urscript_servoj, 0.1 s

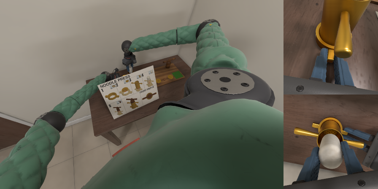R joints 71 68 -91 106 -103 74 33, 697 -457 146, 0 0 -100, -12 99 0, 37. L joints 57 -4 -89 55 117 -46 101, 716 -408 17, -29 -78 -56, -94 35 0, 14. Torso joints 817. Base. Head -43 56. Camera 116 -57 783, 40 -38 -84, -68 -73 0
servoj([1.2398, 1.1818, -1.5930, 1.8456, -1.7985, 1.2876, 0.5781]) # right
rq_move(169) # right
servoj([0.9912, -0.0711, -1.5472, 0.9581, 2.0456, -0.8057, 1.7660]) # left
rq_move(224) # left
set_torso([0.817])
set_base([0.000, 0.000, 0.0000])
set_head([-0.7498, 0.9778])

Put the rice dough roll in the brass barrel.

servoj([1.2178, 1.1740, -1.5977, 1.8310, -1.8142, 1.2637, 0.5778]) # right
rq_move(172) # right
servoj([0.9914, -0.0703, -1.5476, 0.9593, 2.0450, -0.8043, 1.7670]) # left
rq_move(255) # left
set_base([0.000, 0.000, -0.0006])
